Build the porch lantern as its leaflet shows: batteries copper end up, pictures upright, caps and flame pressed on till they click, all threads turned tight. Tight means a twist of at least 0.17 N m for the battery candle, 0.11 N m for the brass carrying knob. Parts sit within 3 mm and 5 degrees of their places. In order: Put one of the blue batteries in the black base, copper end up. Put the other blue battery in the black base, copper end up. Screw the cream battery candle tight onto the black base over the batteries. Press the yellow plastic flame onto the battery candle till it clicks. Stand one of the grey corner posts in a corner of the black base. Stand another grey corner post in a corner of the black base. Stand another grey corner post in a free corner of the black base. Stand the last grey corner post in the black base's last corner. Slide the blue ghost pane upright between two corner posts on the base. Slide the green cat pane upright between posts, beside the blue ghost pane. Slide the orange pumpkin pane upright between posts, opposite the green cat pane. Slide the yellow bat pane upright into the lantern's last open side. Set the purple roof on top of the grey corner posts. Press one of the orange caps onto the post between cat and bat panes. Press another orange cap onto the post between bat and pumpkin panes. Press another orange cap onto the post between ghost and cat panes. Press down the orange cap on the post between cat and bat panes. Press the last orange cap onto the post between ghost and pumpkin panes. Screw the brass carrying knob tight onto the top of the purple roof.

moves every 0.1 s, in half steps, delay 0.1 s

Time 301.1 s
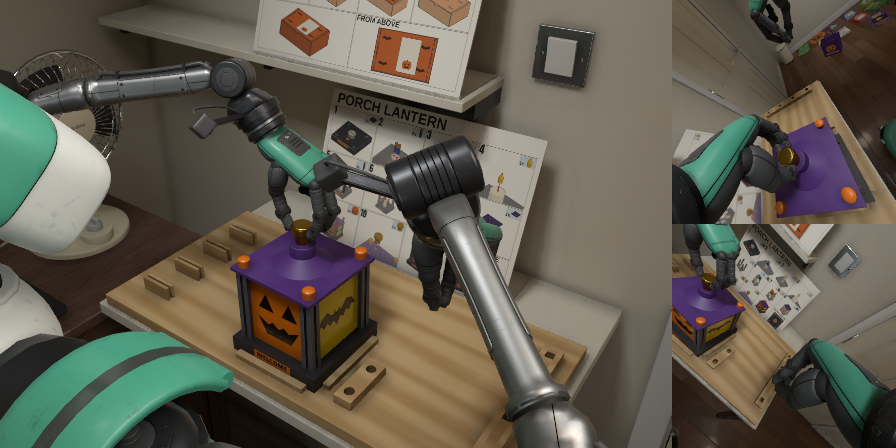C531 R527610395500600501540499591000t515540623i523548625m506549624r490542561l479540554e536595296 L487623452500600501414499551023t516472624i524433625m506434625r490457556l478458550e386587461

L501500498497610501500
L501500498499610502500
L501500498499610502500
L501500496499590504500e605486441
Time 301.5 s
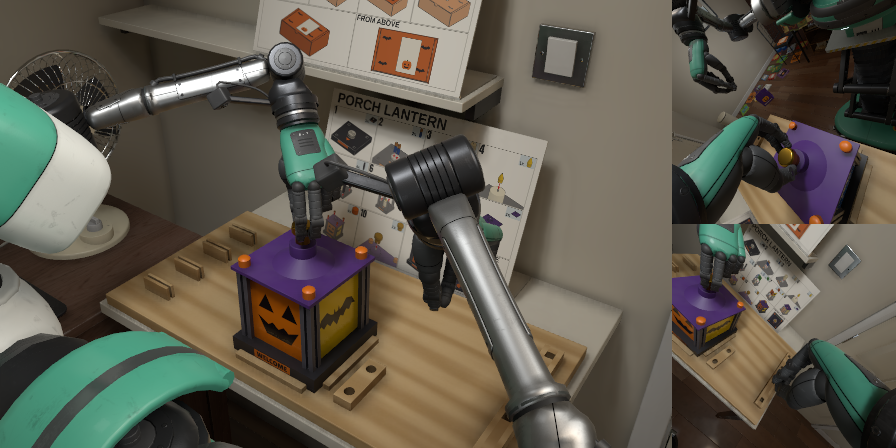C531 R527610395500600501540499591000t515540623i524548625m506549624r490542561l479540554e536595296 L487624452501600500477500597023t516472624i524433625m506434625r490457556l478458550e407591456

L499500496501560504500e567476454
L499500497501540503500e543462463
L499500497501534503500e536450459
L498498499501524503500e528458465
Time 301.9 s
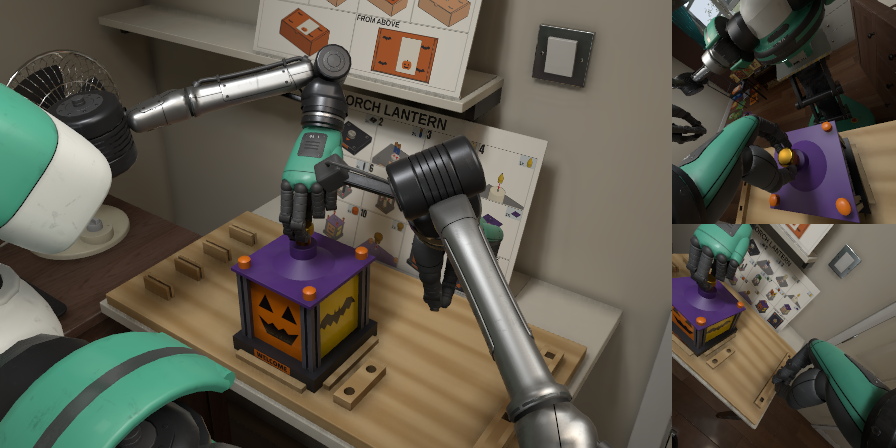C531 R527610395500600501540499591000t515540623i524548625m506549624r490542561l479540554e536595296 L488624452501600499524501597023t516472624i524433625m506434625r490457556l478458550e422586446

L500498500t499483495
L500498500500502500500t498489497i500505499m499507498
hold
Lm500506498
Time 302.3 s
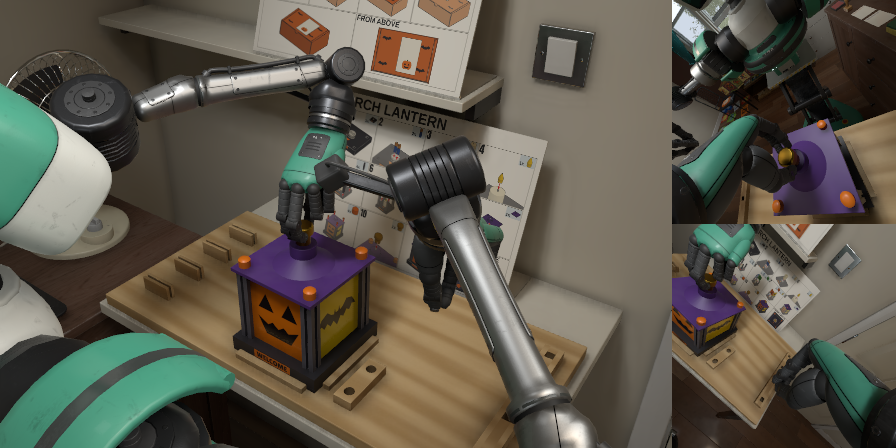C531 R527610395500600501540500591000t515540623i524548625m506549624r490542561l479540554e536596296 L488624452500600499537501593023t515472624i524433625m506434625r490457556l478458550e426581442

Lt500495499i499502500m500503499
Lt501500500i499500500m501500500
Lt501501500i500499500m500499500
Lt500501500i500498500m500498500
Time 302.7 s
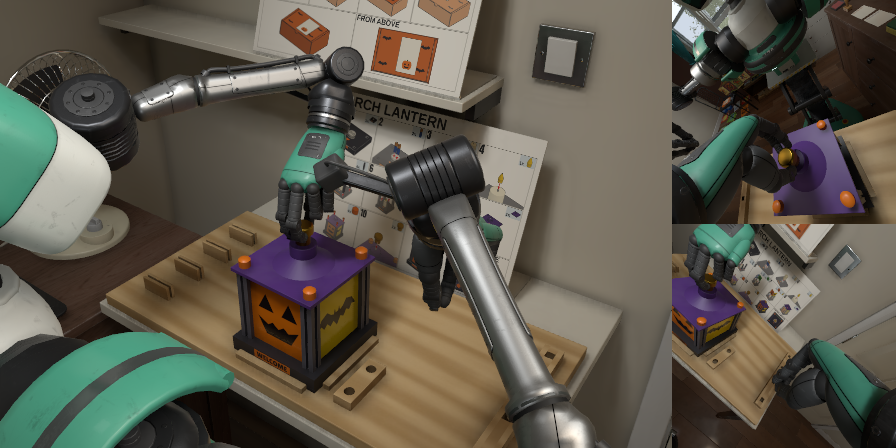C531 R527610395500600501540499591000t515540623i524548625m506549624r490542561l479540554e536595296 L487623452500600499537501593026t515474624i524433625m506433625r490457556l478458550e425581442

L500500500500484500500t500501500i500497500m500498500
L500500500500460500500t500502500i500497500m500497500e456500532
L497500501500432500500t500502500i500499500e428502555
L496500501500410500500
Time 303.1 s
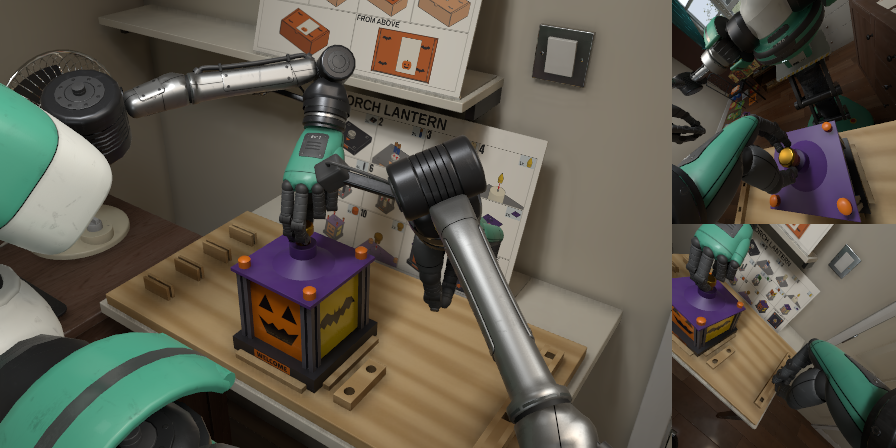C531 R527610395500600501540499591000t515540623i524548625m506549624r490542561l479540554e536595296 L488624451500600500518500598031t515476624i524429625m506430625r490457556l478458550e422581445

L496500501500398500500t500502500i500499500m500499500r500502504l500502504e385506560
L498496499501394498500r500501504l501503504
L498496499501394498500r500502507l500501504e388484530
L499498497499394497500r500500504l500500502e398462512
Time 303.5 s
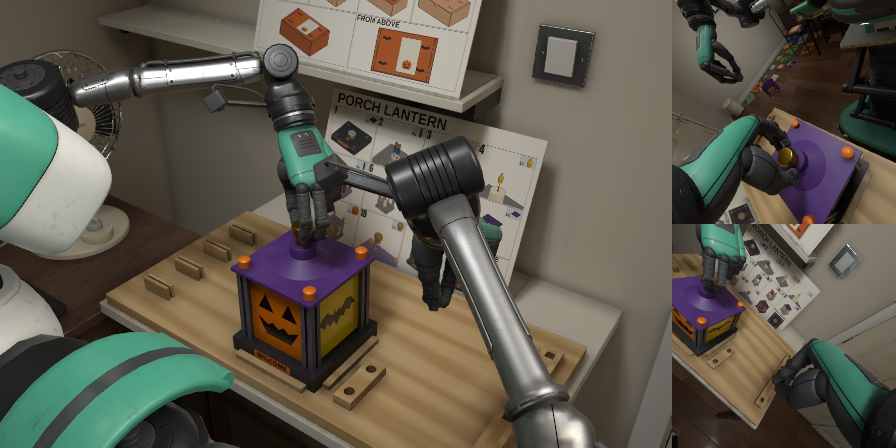C531 R527610395500600501540500591000t515540623i524548625m506549624r490542561l479540554e536596296 L487624452499600501456499590033t515477624i524429625m506429626r490458559l478460553e400581456

L499500497499394497500r500500503l500500502
L499498497501396498500r500500502e433434481
Ri500501500 L499498497501398498500r500500502l500500502
L501500498501404498500r500500502e481402446
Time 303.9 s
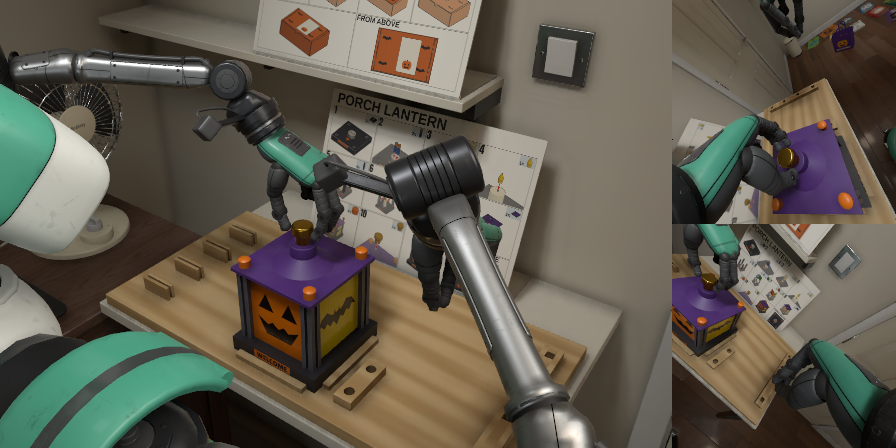C531 R527610395500600501540500591000t515540623i524548625m506549624r490542561l479540554e536595296 L487624452499600500403499525034t515478624i524428625m506429626r490459564l478460556e383570456

L501500498501408498500r500500502l501500502
L501498498502408501500r500501501
L498498499502406501500r500501501
L497500501502404501500l500501501e557436419
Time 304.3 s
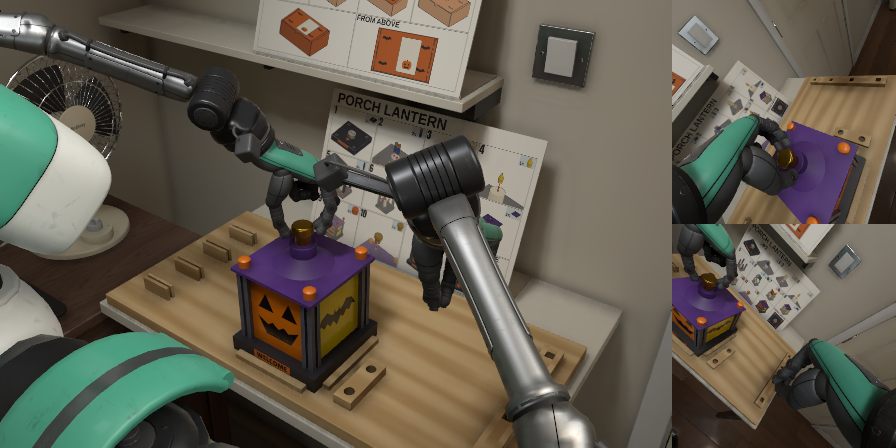C531 R527610395500600501540500591000t515539623i523547625m506549624r490542561l479540554e536596296 L487623451499600499409499458034t515478624i524428625m506429626r490459566l479460558e383550442

L499500502502402501500e557478459
L501500503502398501500e563512495
L501500503504394501500e571534514
L501500503504394501500e578552525
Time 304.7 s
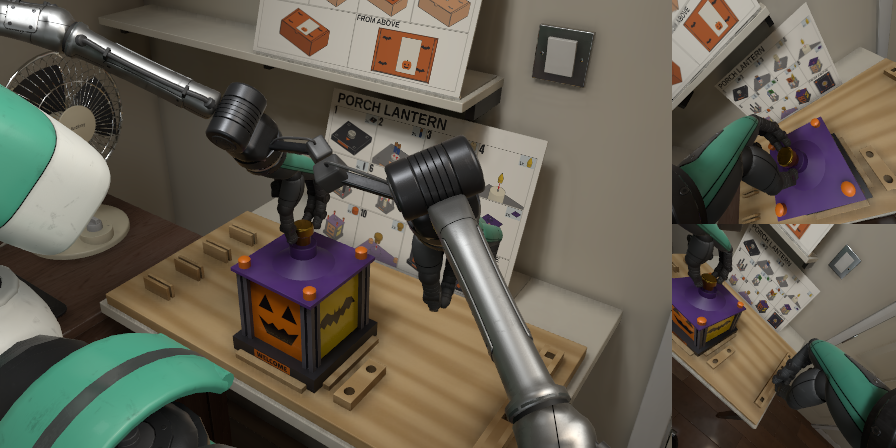C531 R527610395500600501540499591000t515539623i523547625m506549624r490542561l479540554e536596296 L487623451500600499460499408034t515478624i524428625m506429626r490460566l478461559e395543433

Ri501502500 L503500499502394501500e584566526
L502500501499394502500
L500500500499396502500
L501500498501410503500e569542482
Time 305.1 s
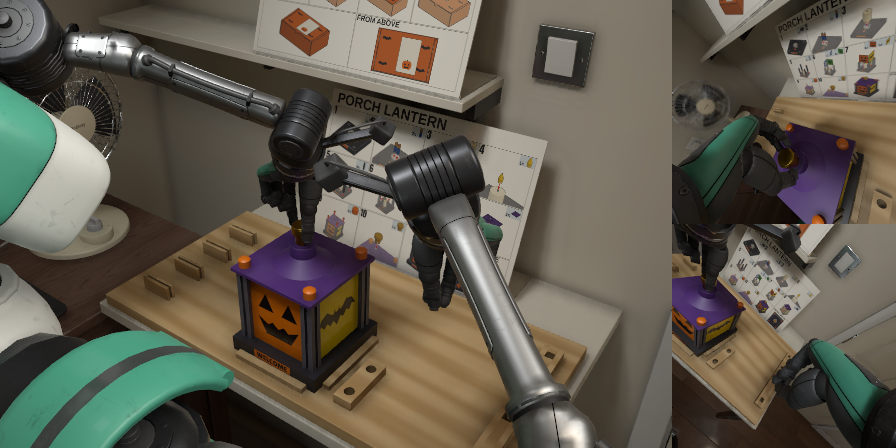C531 R527610395500600501540499591000t515540623i523547625m506549624r490542561l479540554e535595296 L488623451501600499526499403034t515478624i524428625m506429626r490460566l478461559e411554436

L501500498501430503500e551552499
L498500499499458502500
hold
hold
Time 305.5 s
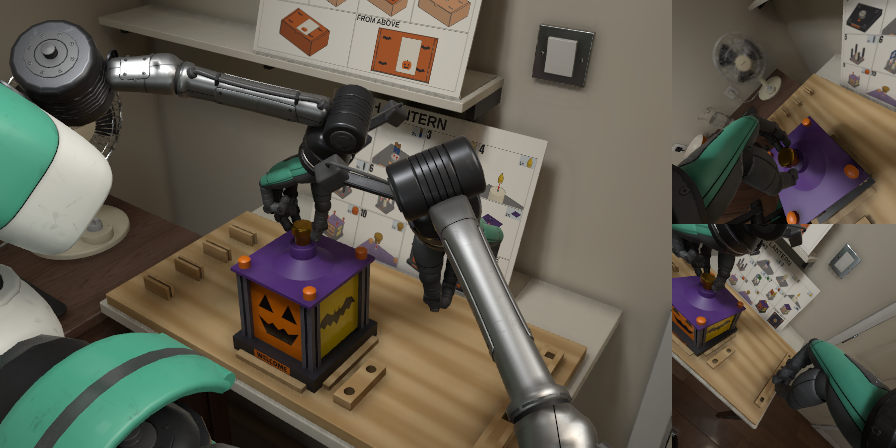C531 R527610395500600501540500591000t515540623i524547625m506549624r490542561l479540554e536596296 L488623451500600500571500430034t515478624i524428625m506429626r490460566l478461559e422563435

hold
Lt500498500i500502500m500503500e502508507
Lt500496500i500505500m500505500
Lt500496500m500505500
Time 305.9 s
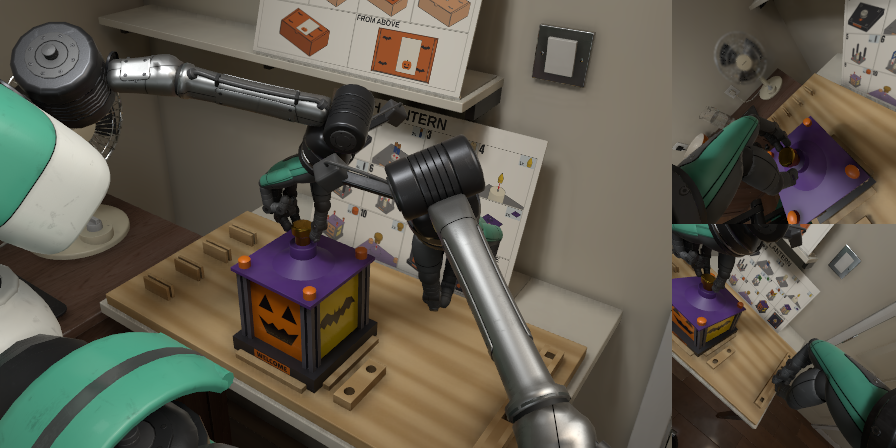C531 R527610395500600501540499591000t515540623i524547625m506549624r490542561l479540554e536595296 L487623451500600500571500430032t515477624i524429625m506430626r490460566l478461559e422564435

L500500500t500496500i500505500m500506500
Lt500496500i500505500m500500499
L501500498500506500500t501489497i499506498m500506497r500500499l500499499
L501500498500528500500t502475492i498512496m500512495r500500497l501499498
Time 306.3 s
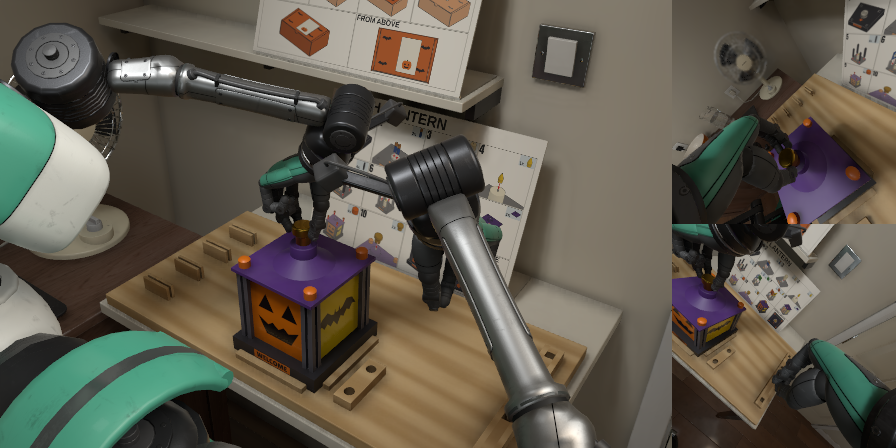C531 R527610395500600501540499591000t515540623i524547625m506549624r490542561l479540554e535595296 L487623451500600500571500430025t516474624i524434626m506433625r490460566l478461559e422564436

L500500500500554500500t502471489i498514495m499515494l501499497
L498500499500584500500t501477492i498512496m499512495r500500497
L498500499500604500500t502476491i498513496r500500497l500500498
L498500499500612500500t502473490i497515496m500514495r500500497l500500498
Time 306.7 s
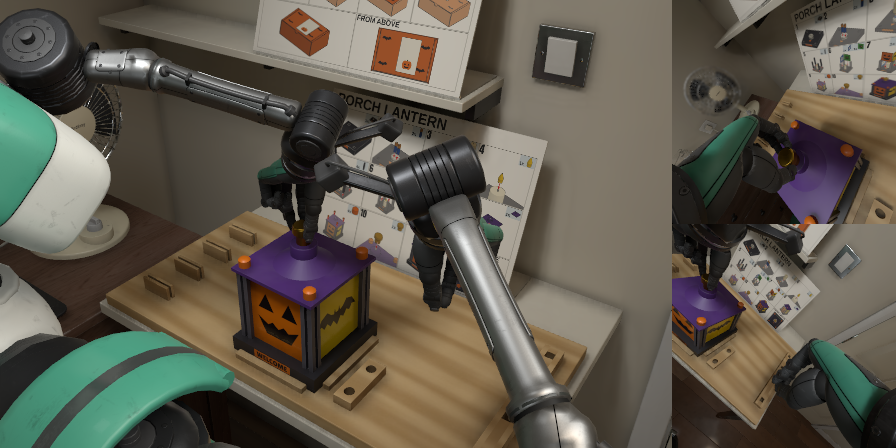C531 R527610395500600501540499591000t515540623i524547625m506549624r490542561l479540554e535595296 L488623451499600500531500405022t516472624i524434625m505434625r490460563l479460556e415561440

L498500499500614500500t502470488i497516495m500515494r500500497l500500498
L498500499500614500500i498517494r500500497l500499498
L498500499498612499500t502471489i498516495l500499498e401534546
L497500501498606499500t502473490i498515495m500514495r500499497l500499498
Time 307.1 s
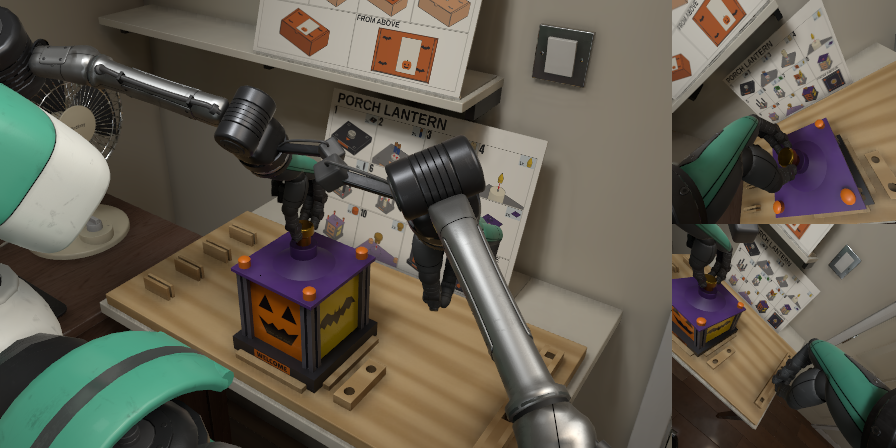C531 R527610395500600501540499591000t515540623i524547625m506549624r490542561l479540554e535595296 L487623451499600501450500413022t516472624i524434625m505435625r490460559l479460554e395563450

Ri500503500 L497500501499598497500t501475491i498514496m500513495l500499498e432546531
L499500502499574497500t501476491i498513496m500512495
L499500502498552499500t500477492i498512496m501511495r499499499
Ri501502500 L500500500498540499500t499481494i498510497m501509497
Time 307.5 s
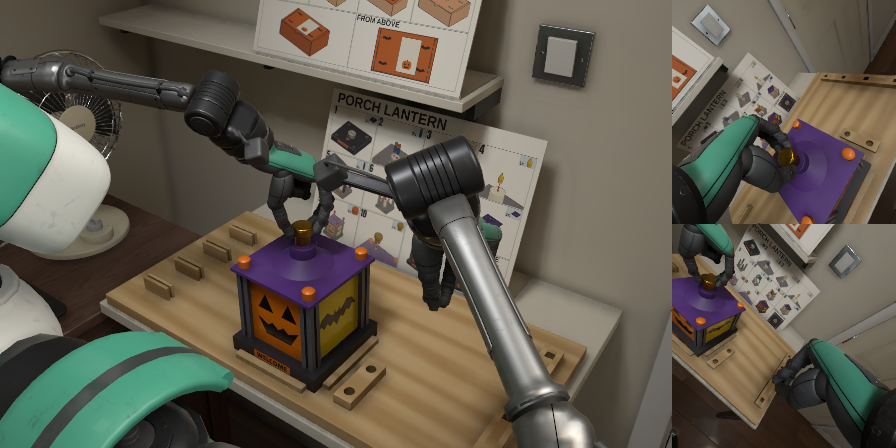C531 R527610395500600501540499591000t515540623i523548625m506549624r490542561l479540554e536596296 L487623451500600501409500459022t517472624i524434625m505435625r490459557l478458551e381571456

L500500500498538499500t498480493i499511496r500498499
L499500502500538500500t498479492i499512496m500509496e494518506
L500500500500538500500m500510496
L500500500500538500500t496475491i498514496m500511495
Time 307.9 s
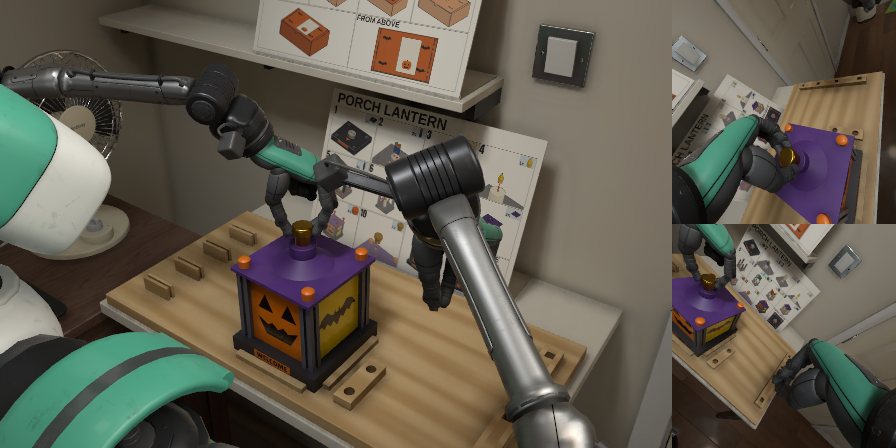C531 R527610395500600501540499591000t515540623i523547625m506549624r490542561l479540554e536596296 L487623451500600501401500486022t519472624i524434625m506436625r490457556l478458551e379576458

L500500500500538500500t496471489i498516495m500513495
L500500500500526500500t496469487i498517494m500513494
L500500500500514500500t495470488
Lt494471488i498516495m500512495
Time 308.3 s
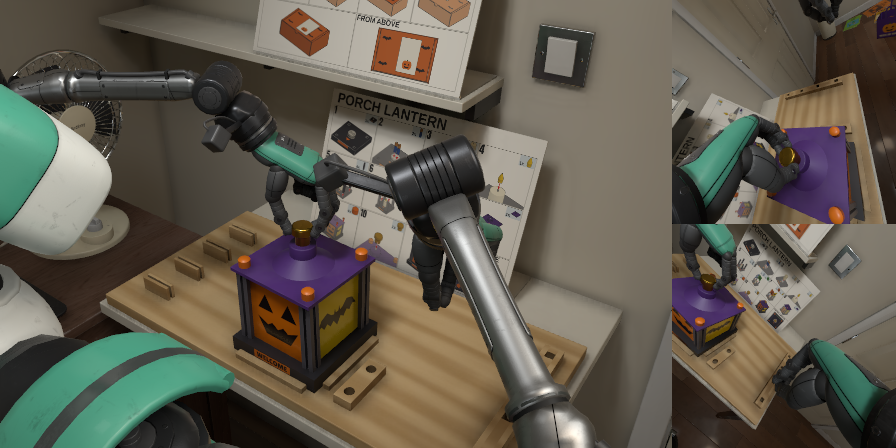C531 R527610395500600501540499591000t515540623i523547625m506549624r490542561l479540554e536596296 L487623452500600501400500507021t521472624i524434625m506436624r490457556l478458551e379580460

Lt493472489m500511496
Lt492473489i497515495
Lt491474490m500510496
Lt496481494i499511497m500507497
Lt498493498i500504499m500503499
Lt500501500i501500500m501500500
Li500499500m500499500
L499500497t499501500i500498500m500498500
Lt499502500i500498500m500497500
